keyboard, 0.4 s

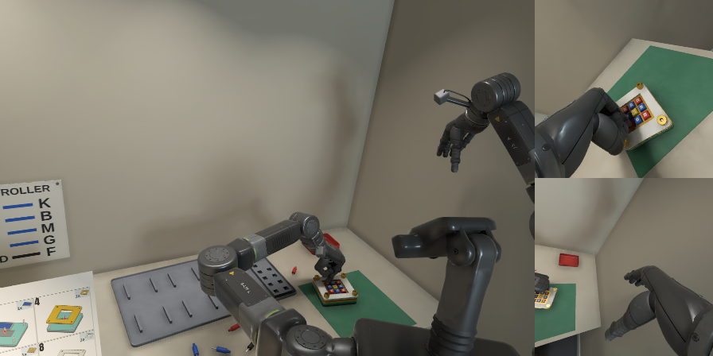R 500 304 942, 0 100 0, 14 0 99, 96, tips 15 -12 123, 21 106 124, 4 106 125, -13 107 122, -28 104 102. L 271 751 996, 1 100 2, -97 2 -23, 0, tips 21 -43 81, 18 -42 122, 6 -44 74, -10 -41 66, -22 -38 60. Base. Camera 1599, 4 39 92, 99 -10 0

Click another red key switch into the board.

R> a1 f1 w3 L> d1 r26 s2 index -1 -4 1
